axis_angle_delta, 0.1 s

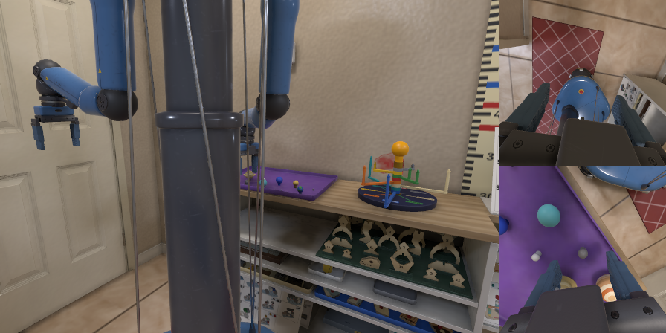R 440 -192 70, 0 0 -100, -40 92 0, 68. L 279 450 226, 2 3 -100, 76 -65 0, 94. Base. Camera -702 -29 339, 97 -15 -21, -15 -99 -1

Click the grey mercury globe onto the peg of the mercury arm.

right position: 0.0 0.0 -0.1; rotation: -0.85 -0.52 -0.12 0.1; gripper: 3.0
left position: 0.0 0.0 0.0; rotation: 0.65 0.76 0.09 0.1
base: 0.0 0.0 0.0
